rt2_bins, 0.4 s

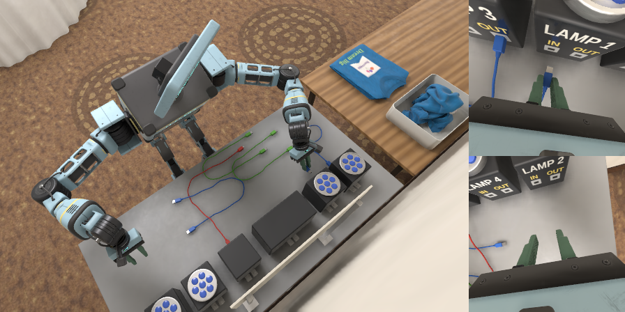R 545 -441 160, 34 1 -94, 0 -100 -1, 36. L 633 334 61, 45 -1 -89, -1 -100 0, 15. Base. Camera 917 -229 1233, -40 26 -88, 61 79 -4

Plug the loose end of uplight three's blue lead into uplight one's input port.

0 128 128 128 128 128 128 172 130 128 127 128 128 128 255 128 128 128
